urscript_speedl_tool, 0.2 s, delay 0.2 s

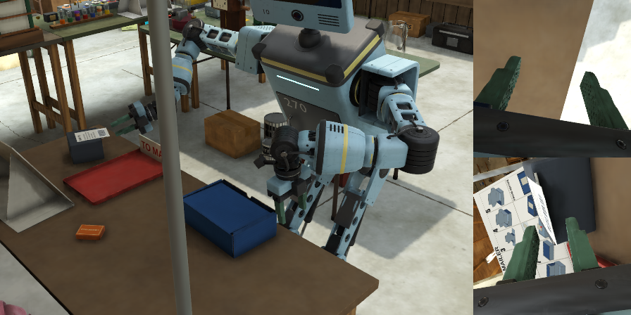R -456 874 1828, -89 28 -36, 26 96 10, 30. L 127 823 1203, 11 99 8, 76 -13 64, 65. Base. Camera 956, -1 48 88, 100 2 0

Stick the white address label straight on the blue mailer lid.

speedl(in_tool([0.003, -0.006, 0.020, 0.00, 0.00, 0.00]), a=5) # right
rq_move(185) # right
speedl(in_tool([0.000, 0.000, 0.000, 0.00, 0.00, 0.00]), a=5) # left
rq_move(104) # left
set_base([0.000, 0.000, 0.00])
